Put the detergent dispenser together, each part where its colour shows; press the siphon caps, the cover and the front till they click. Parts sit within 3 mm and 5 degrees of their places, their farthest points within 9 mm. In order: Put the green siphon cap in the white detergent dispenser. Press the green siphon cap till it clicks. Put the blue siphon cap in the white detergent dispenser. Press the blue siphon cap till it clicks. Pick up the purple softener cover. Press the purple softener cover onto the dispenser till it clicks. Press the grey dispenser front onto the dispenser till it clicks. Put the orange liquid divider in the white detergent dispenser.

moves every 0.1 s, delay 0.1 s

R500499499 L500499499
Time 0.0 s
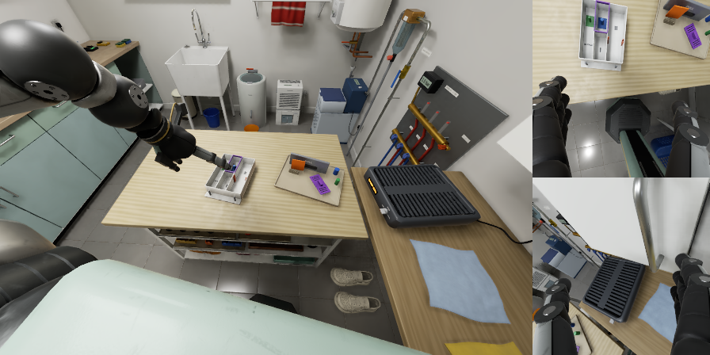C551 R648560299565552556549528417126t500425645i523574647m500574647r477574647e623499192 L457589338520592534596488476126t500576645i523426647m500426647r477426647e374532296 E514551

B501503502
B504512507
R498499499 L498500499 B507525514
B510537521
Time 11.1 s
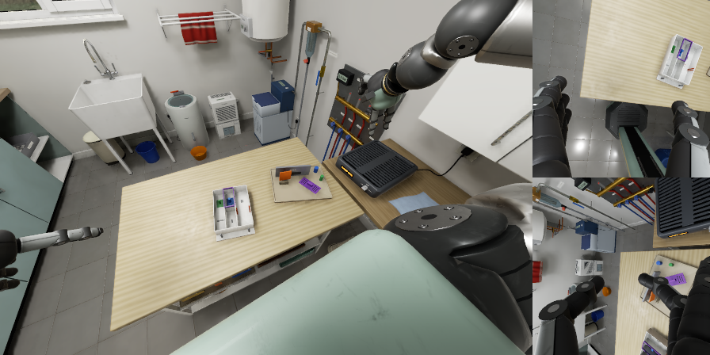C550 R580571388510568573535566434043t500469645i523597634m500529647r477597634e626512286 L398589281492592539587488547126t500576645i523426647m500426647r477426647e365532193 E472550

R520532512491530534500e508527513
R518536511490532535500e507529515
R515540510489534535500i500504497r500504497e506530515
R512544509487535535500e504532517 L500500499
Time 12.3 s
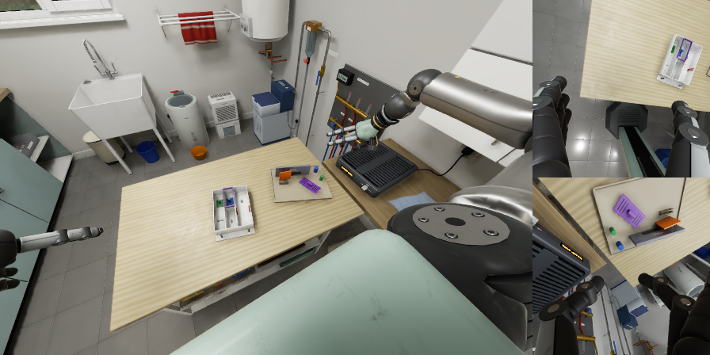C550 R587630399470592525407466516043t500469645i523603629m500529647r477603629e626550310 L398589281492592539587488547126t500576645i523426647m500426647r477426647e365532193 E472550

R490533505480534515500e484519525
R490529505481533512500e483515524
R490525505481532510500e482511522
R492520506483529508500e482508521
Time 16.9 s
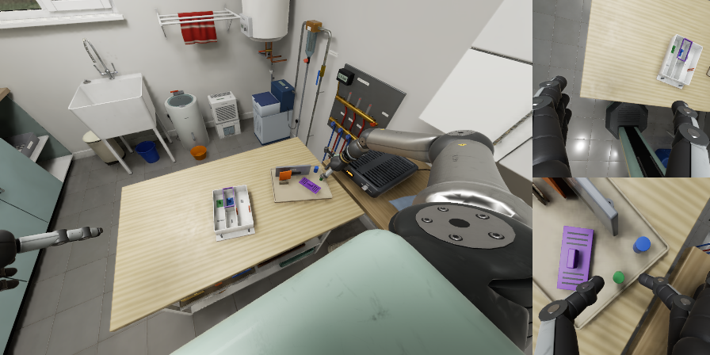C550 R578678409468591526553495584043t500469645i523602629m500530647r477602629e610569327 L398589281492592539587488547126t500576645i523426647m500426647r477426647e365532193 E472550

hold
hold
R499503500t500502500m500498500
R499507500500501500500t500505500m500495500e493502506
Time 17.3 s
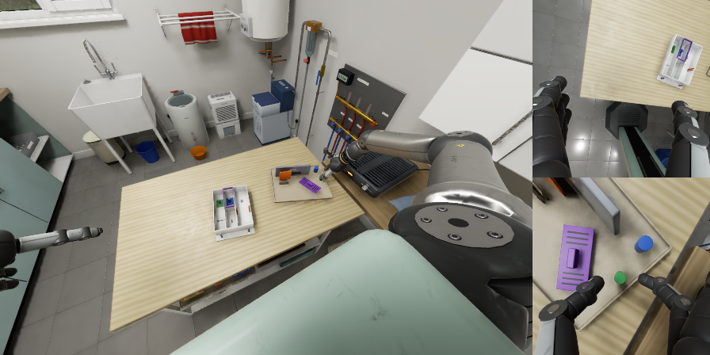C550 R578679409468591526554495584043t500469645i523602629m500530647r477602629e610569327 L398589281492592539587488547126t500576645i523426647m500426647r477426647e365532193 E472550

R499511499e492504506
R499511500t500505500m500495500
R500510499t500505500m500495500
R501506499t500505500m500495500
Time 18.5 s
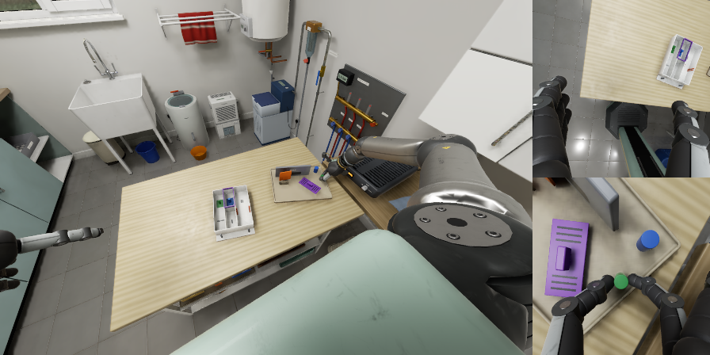C550 R578686409468591526554495584015t500483645i523602629m500515647r477602629e606573329 L398589281492592539587488547126t500576645i523426647m500426647r477426647e365532193 E472550

Rt500509496i500494505m500484493r500494505
Rt500513494i500494505m500480490r500494505
R499498499i500494505m500482492r500494505
R499492499i500494505m500481492r500494505
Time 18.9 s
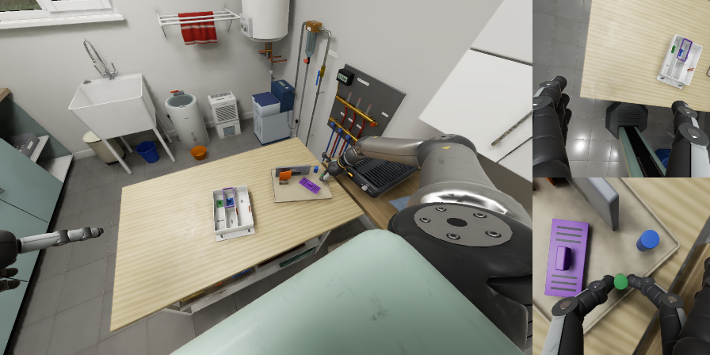C550 R578686409468591526554495584012t500484645i523597633m500514646r477597633e606573329 L398589281492592539587488547126t500576645i523426647m500426647r477426647e365532193 E472550

R499485499i500493505r500493505
R495477497i500493504r500493504
R489471495500499500500i500493504r500493504
R477468492500497500500i500493504r500493504
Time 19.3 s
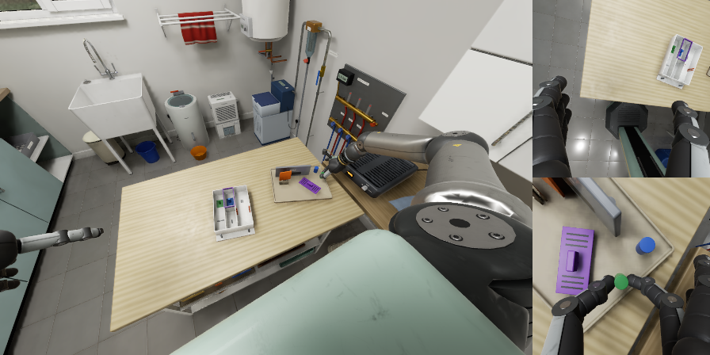C550 R576679409468591526554495584012t500484644i523589639m500514646r477589639e609570328 L399589281492592539587488547126t500576645i523426647m500426647r477426647e365532192 E472550

R465469489499495499500i500493504r500493504
R456475487499493499500i500493504r500493504
R451480487499492499500i500494503r500494503
R450486486499492499500
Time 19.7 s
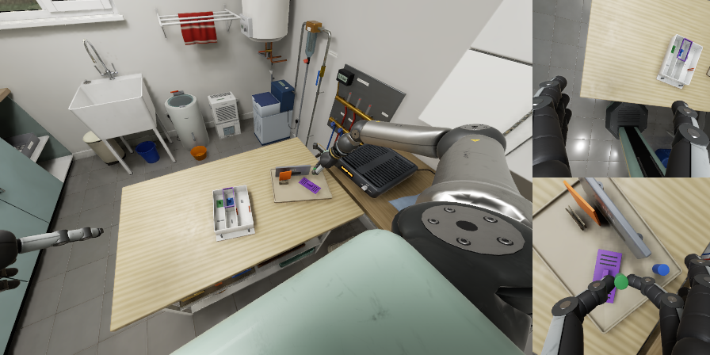C550 R561667405468592523547495588012t500484644i523582643m500514646r477582643e611565327 L398589281492592539587488547126t500576645i523426647m500426647r477426647e365532193 E472550

R448489486500491500500e487500512
R449493484500491500500e484501514
R448494485500491500500
R448496484499491500500
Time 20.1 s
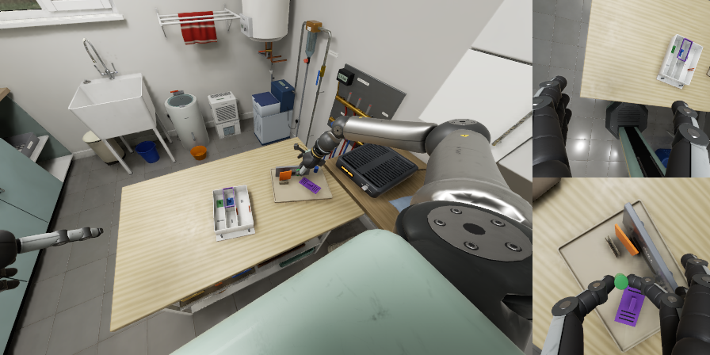C550 R538663398466592518535495593012t500484644i523579645m500514646r477579645e607565331 L399589281492592539587488547126t500576645i523426647m500426647r477426647e365532193 E472550

R449497485499491500500
R448498486500491500500
R448499485500492500500e470506517
R448500485500492500500e469505516
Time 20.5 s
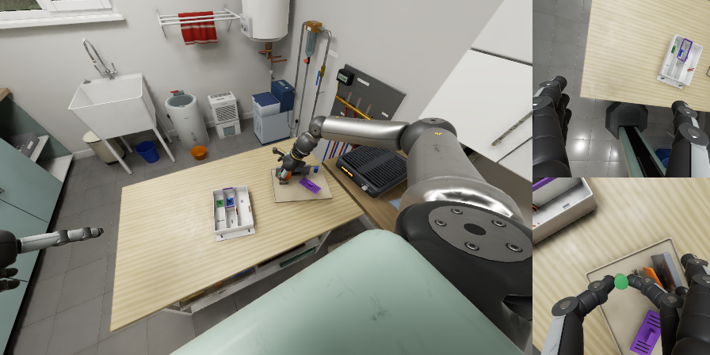C550 R513663391464592512521495598012t500484644i523579645m500514646r477579645e594568339 L399589281492592539587488547126t500576645i523426647m500426647r477426647e365532193 E472550

R448501485500491500500e465506516
R449503484500491500500e463507515
R448502485501491500500
R449503485501491501500
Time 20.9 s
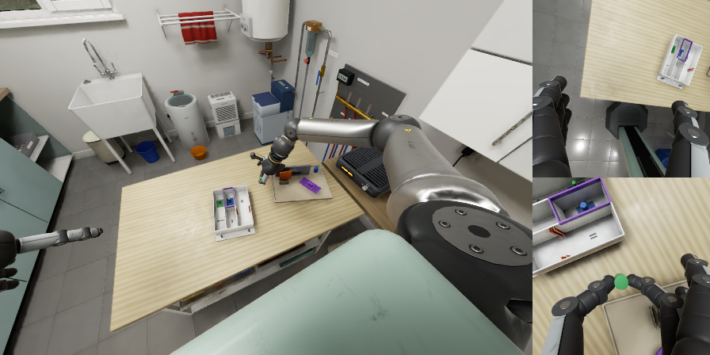C550 R493663386462592508509495599012t500484644i523579645m500514646r477579645e583570344 L399589281492592539587488547126t500576645i523426647m500426647r477426647e365532192 E472550

R449503485500492501500
R449504485500492501500
R450504486500491501500e454504506
R452505486500491501500
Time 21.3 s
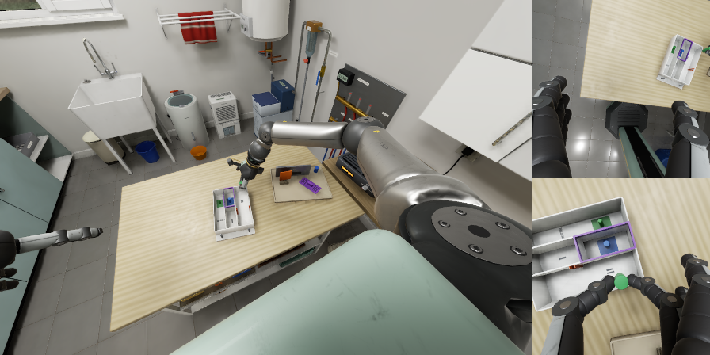C550 R471665379461592503497495600012t500484644i523579645m500514646r477579645e566574348 L399589281492592539587488547126t500576645i523426647m500426647r477426647e365532192 E472550

R453505487501492501500
R459505488501494501500
R468504490501496501500
R478504493500497501500
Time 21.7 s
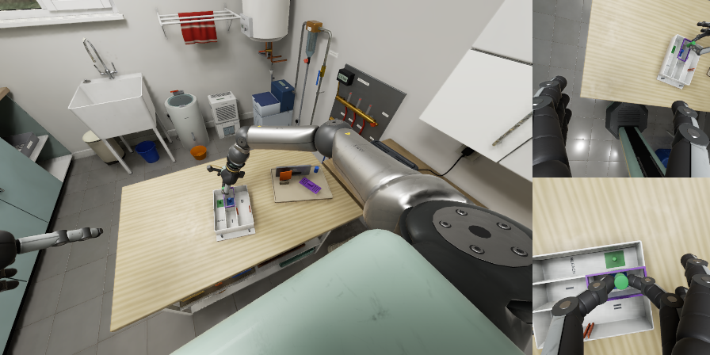C550 R452668374460591499486495599012t500484644i523579645m500514646r477579645e548576348 L399589280492592539587488547126t500576645i523426647m500426647r477426647e366532192 E472550

R486504495
R494503497
hold
hold
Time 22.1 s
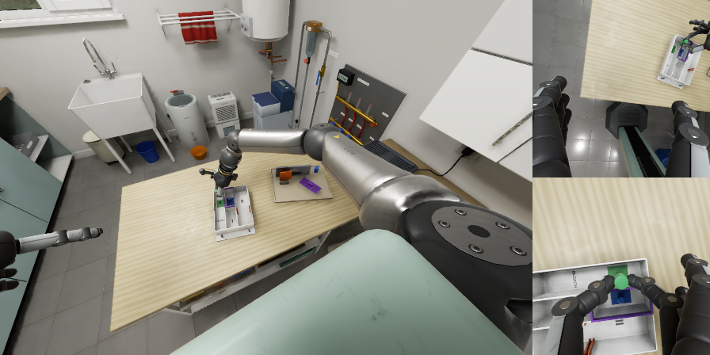C550 R446670372459591498484495599012t500484644i523579645m500514646r477579645e541577347 L399589280492592539587488547126t500576645i523426647m500426647r477426647e366532192 E472550

hold
hold
hold
R503499500
hold
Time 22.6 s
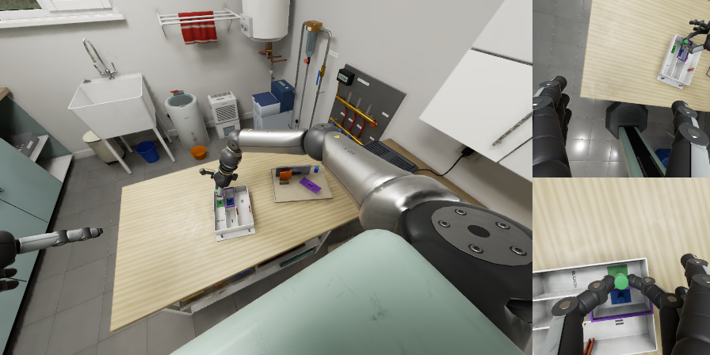C550 R446670372459591498484495599012t500484644i523579645m500514646r477579645e541577347 L399589280492592539587488547126t500576645i523426647m500426647r477426647e366532192 E472550

R503499500
hold
hold
R500505497502500500500
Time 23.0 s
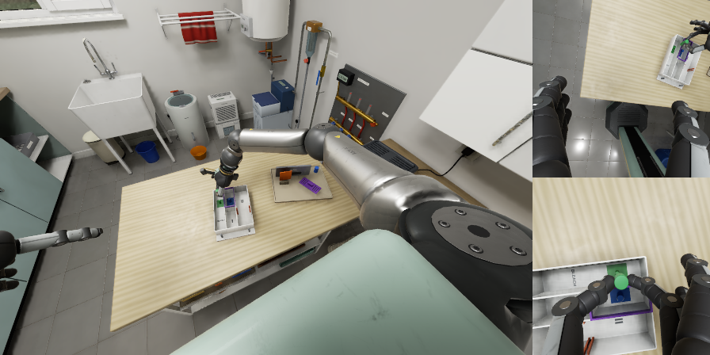C550 R446670373459591498484495599012t500484644i523579645m500514646r477579645e541577347 L399589280492592539587488547126t500576645i523426647m500426647r477426647e365532192 E472550

R498511495
R499518495502499500500e493508496
R500520498e492508496
R502514498e494506497
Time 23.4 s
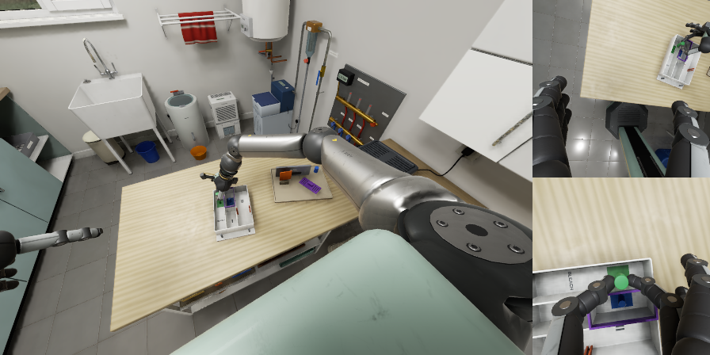C550 R446676371459591500483492598012t500484644i523579645m500514646r477579645e540580346 L399589280492592539587488547126t500576645i523426647m500426647r477426647e366532192 E472550

hold
R501499500
hold
hold
R501500499
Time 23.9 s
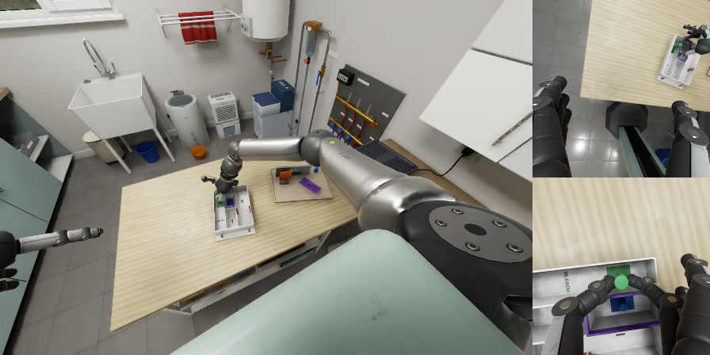C550 R446679371459591500483492598012t500484644i523579645m500514646r477579645e539581345 L399589280492592539587488547126t500576645i523426647m500426647r477426647e365532192 E472550

R501502499501501501500
R501506499
R501510499
R501508499
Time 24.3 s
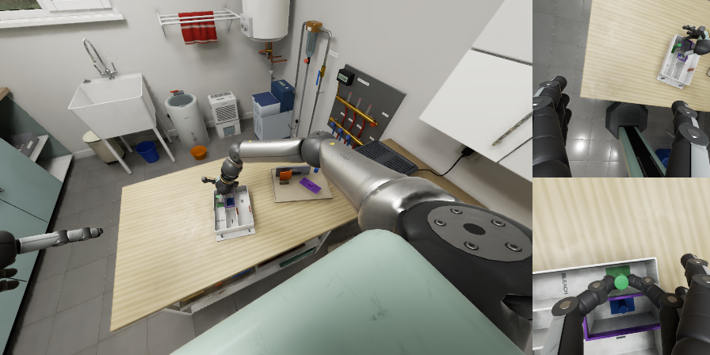C550 R445681371459591502484491598012t500484644i523579645m500514646r477579645e539583345 L399589280492592539587488547126t500576645i523426647m500426647r477426647e365532192 E472550

hold
hold
hold
R502503499
R502507499
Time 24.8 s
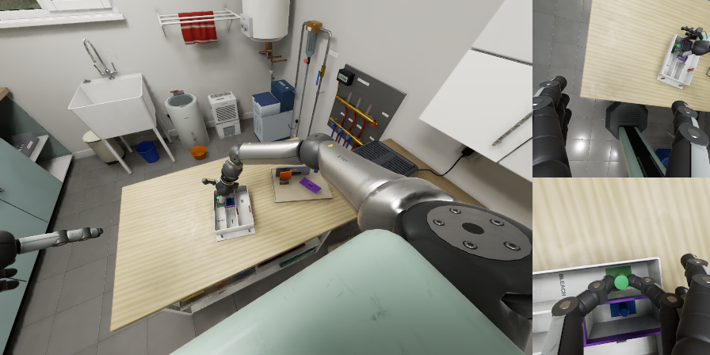C550 R445682371459591502484491598012t500484644i523579645m500514646r477579645e539584344 L399589280492592539587488547126t500576645i523426647m500426647r477426647e366532192 E472550

R502509499
R501507500
hold
hold
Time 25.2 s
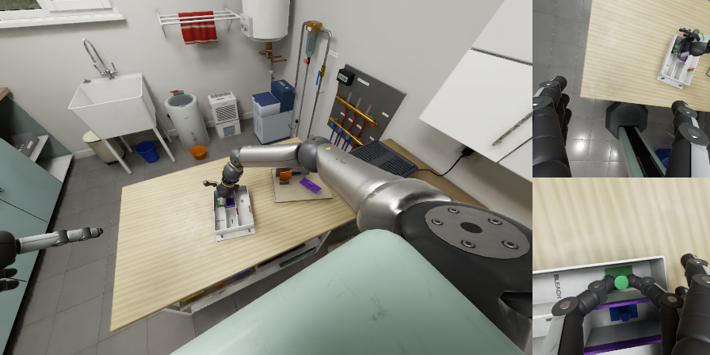C550 R445686371458591502484491598012t500484644i523579645m500514646r477579645e537586343 L399589280492592539587488547126t500576645i523426647m500426647r477426647e366532192 E472550

hold
R502500500t500506498m500490496
R502501500t500501500m500499500
Rt500499500m500501500
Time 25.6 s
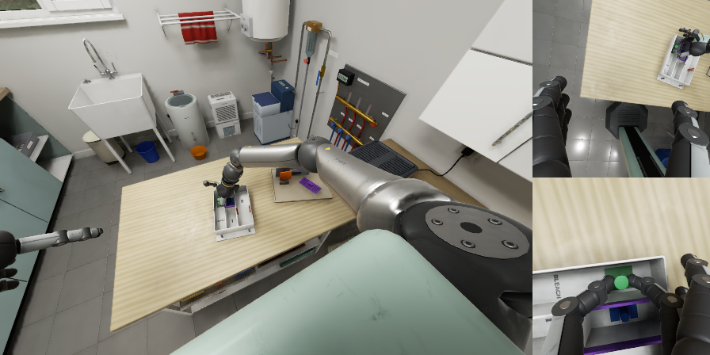C550 R446686371458591502484491598012t500484644i523579645m500514646r477579645e537586343 L399589280492592539587488547126t500576645i523426647m500426647r477426647e366532193 E472550

R501500499
R501499499t500499500m500500499
R501497499t500499500m500501500
R502493500t500495500i500502499m500505500r500502499
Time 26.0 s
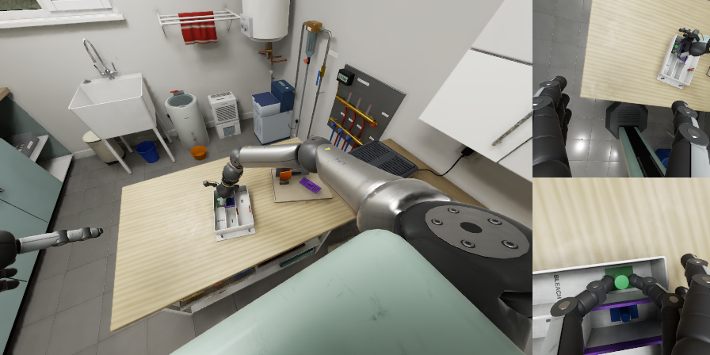C550 R445686371459591502484491598016t500482645i523579645m500516647r477579645e537586343 L399589281492592539587487547126t500576645i523426647m500426647r477426647e366532193 E472550

R501489500t500493500i500512493m500506500r500512493
R501487499t500494500i500516491m500505500r500516491
R501488499t500498500i500516490m500502500r500516490
Ri500512491r500512491
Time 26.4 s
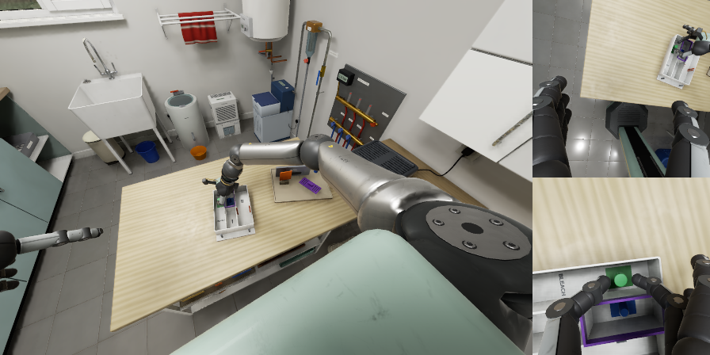C550 R446682371459591502484491598027t500477645i523591638m500521647r477591638e539584344 L399589280492592539587488547126t500576645i523426647m500426647r477426647e366532192 E472550

R501497500i500508493r500508493
Ri500506495r500506495
hold
Rt500501500m500498500
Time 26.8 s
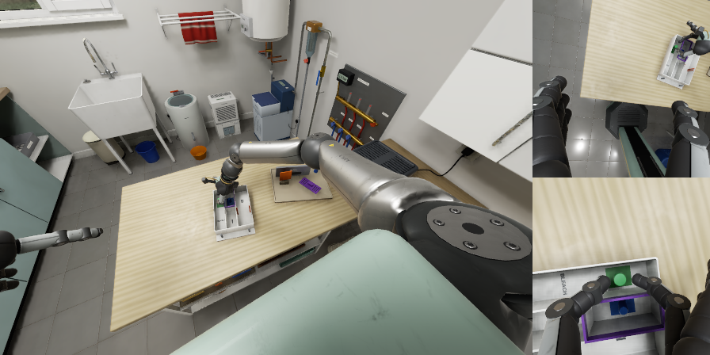C550 R445681371459591502484491598026t500477645i523602630m500521647r477602630e539583345 L399589280492592539587488547126t500576645i523426647m500426647r477426647e366532192 E472550

Rt500504500i500501499m500495500r500501499
R502499499499499500500m500495500
Rt500504500m500495500
Rt500504500m500495500
R501500500t500504500m500495500
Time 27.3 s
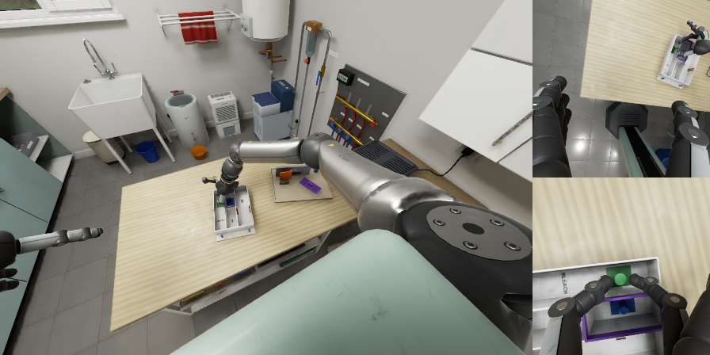C550 R446681371459591500483492598019t500480645i523602629m500517647r477602629e539583345 L399589280492592539587488547126t500576645i523426647m500426647r477426647e366532192 E472550

Rt500504500m500495500
Rt500504500m500495500
Rt500504500m500495500
Rt500504501m500495500
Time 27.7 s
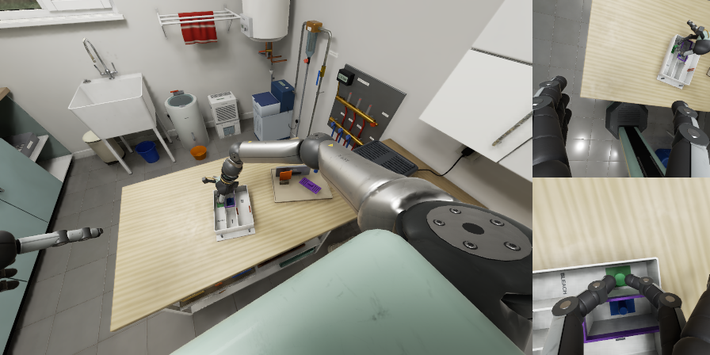C550 R446681371459591500483492598009t500485645i523603629m500511647r477603629e539583344 L399589280492592539587488547126t500576645i523426647m500426647r477426647e366532192 E472550

R502500499t500504501m500495500
R502504499t500504500m500495500
R501508500t500506500
R501510499t500502499m500499499
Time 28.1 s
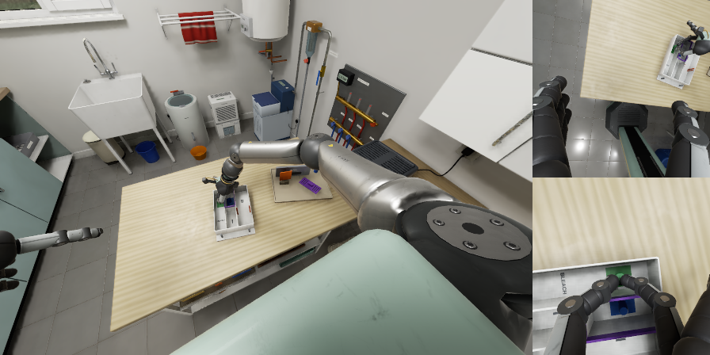C550 R446682372458591501483492598000t500489645i523603629m500506647r477603629e539584344 L399589280492592539587488547126t500576645i523426647m500426647r477426647e366532192 E472550

R502513498t500504498i500497503m500496498r500497503
R502517498t500514493i500496504m500481490r500496504e491506496
R502520499t500523487i500494505m500467479r500494505e491506496
R502521499t500529483i500494505m500460471r500494505
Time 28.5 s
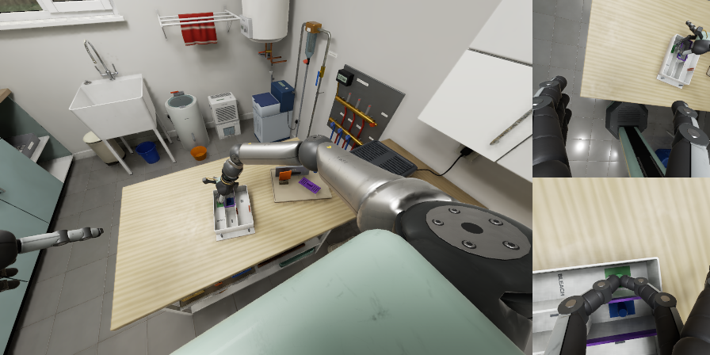C550 R445683373457590501483491598000t500490644i523601630m500505645r477601630e537584345 L398589281492592539587488547126t500576645i523426647m500426647r477426647e365532194 E472550

Ri500494505m500463473r500494505
Rt500527484i500494505r500494505
Ri500493505r500493505
R502518500m500464474
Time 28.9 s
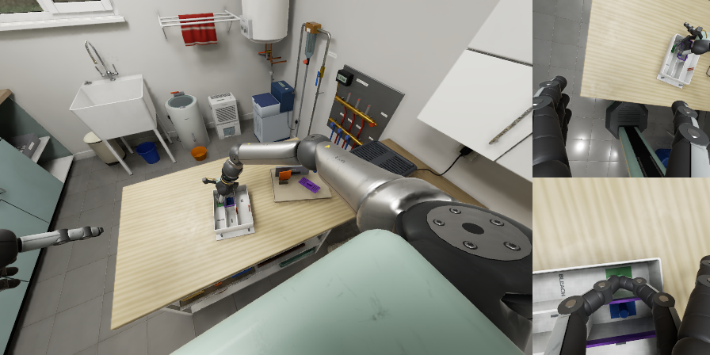C550 R444683373457590500483492598000t500491643i523595636m500502644r477595636e536584346 L398589282492592539587488547126t500576645i523426647m500426647r477426647e364532195 E472550

R502513500t500515491i500500499m500477485r500500499
R503505500t500493499i500508494m500506499r500508494
R504492501t500477501i500513490m500527503r500513490
R508477502t500476502m500530504
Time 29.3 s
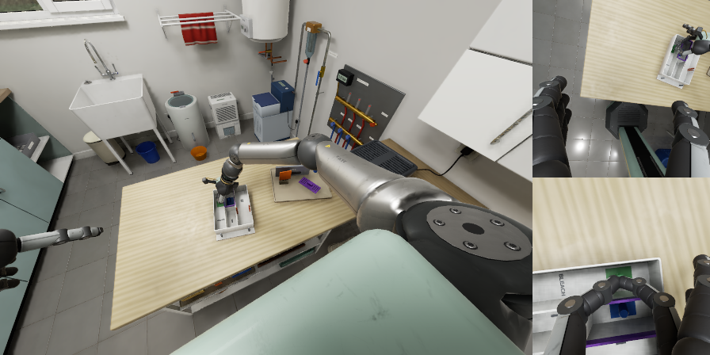C550 R445683372458591500483492598000t500490643i523592638m500502643r477592638e537584345 L398589281492592539587488547126t500576645i523426647m500426647r477426647e365532194 E472550

R521465505500503500500
R536465510500506500500e536481509
R545471515500508499500i500501499r500501499e537482507
R548477517499510498500e536485504
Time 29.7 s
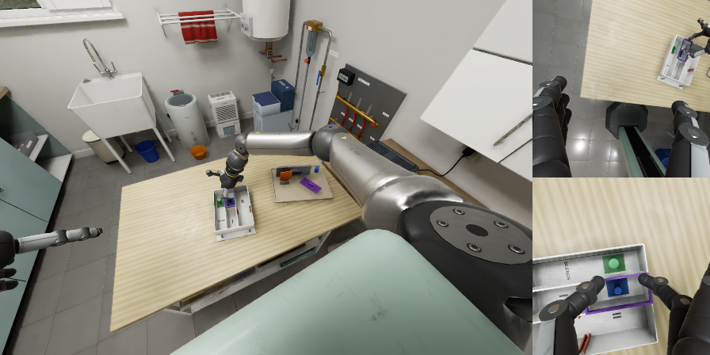C550 R454671375459591502488492599044t500469645i523602630m500531647r477602630e549578347 L399589280492592539587487547126t500576645i523426647m500426647r477426647e366532192 E472550

R548481519498511499500e537488501
R547483520499511499500i500501499r500501499
R549484520499511499500
R551485518499512499500i500502498r500502498
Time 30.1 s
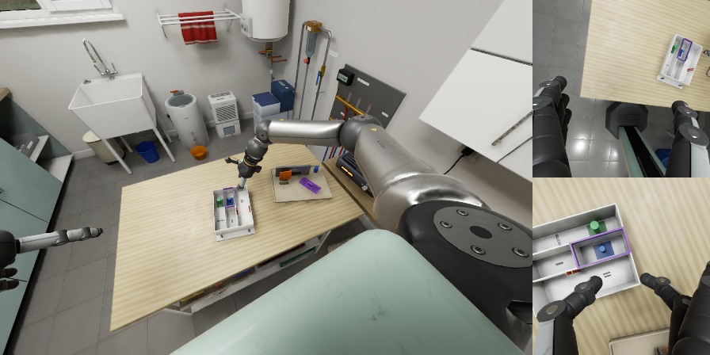C550 R474663383462592507503493600047t500467645i523601631m500532647r477601631e566572348 L399589281492592539587488547126t500576645i523426647m500426647r477426647e365532192 E472550

R551487518499512499500
R551488519500512499500e530488493
R550489519500511499500
R550490519500511500500
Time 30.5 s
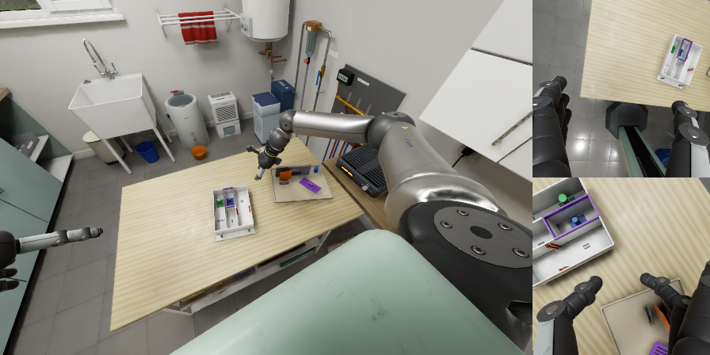C550 R496657392465593513521494598048t500467645i523601631m500532647r477601631e582567345 L399589280492592539587488547126t500576645i523426647m500426647r477426647e365532192 E472550

R551492520500512500500
R551493520500512500500
R552495519500512500500
R551496519500512500500
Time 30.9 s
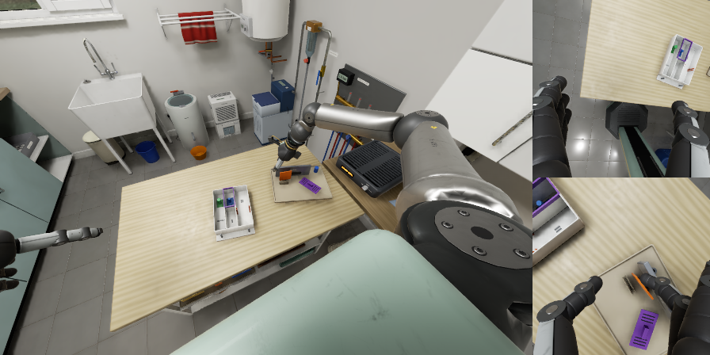C550 R517653401468593519538494592048t500467645i523601631m500532647r477601631e594565340 L399589281492592539587488547126t500576645i523426647m500426647r477426647e365532192 E472550

R552498519500512500500e515494492
R551500519500512501500e514495491
R550503519501512501500e512498492
R551507519501512501500
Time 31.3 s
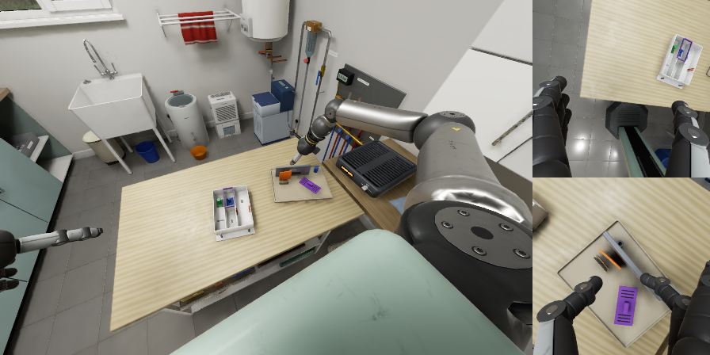C550 R539653410471593524554495584048t500467645i523601631m500532647r477601631e602563335 L399589281492592539587488547126t500576645i523426647m500426647r477426647e365532193 E472550

R549512519501512501500
R547518518501511501500
R542526516501509501500
R535531513501507501500
